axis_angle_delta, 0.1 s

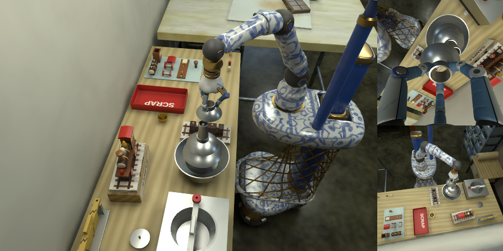R 439 302 398, 0 0 -100, 98 18 0, 38, tips 0 -26 145, 23 14 146, -24 14 146. Base. Camera 400 1153 1212, 10 -66 -74, -99 -14 -1

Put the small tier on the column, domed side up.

position: 1.5 3.2 -0.9; rotation: -0.54 -0.57 0.61 0.8; gripper: 2.3; thumb: 0.0 2.7 -1.4; index: -3.6 -1.9 -2.5; middle: 3.7 -1.9 -2.5
base: 0.0 0.0 0.0
